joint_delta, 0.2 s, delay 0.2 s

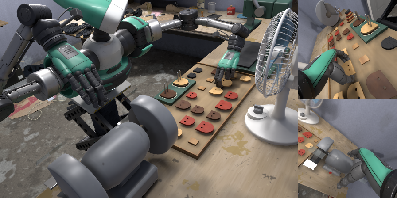R joints 144 78 -77 109 -84 105 -149, 421 -347 290, -1 0 -100, 100 0 -1, 96, tips 15 -12 123, 21 106 124, 4 106 125, -13 107 122, -28 104 102. L joints 112 65 -94 88 129 -79 -69, 526 260 30, 0 -2 -100, 0 100 -2, 52, tips 15 -13 124, 24 -79 125, 6 -80 125, -10 -40 63, -21 -39 57. Torso joints 156. Base. Camera 919 -663 637, -56 61 -57, 78 62 -11

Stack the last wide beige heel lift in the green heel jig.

R500500500500500500500500 L535497532518504463556485t501486498i500509499m500508498r500500495l500499496 B500500500
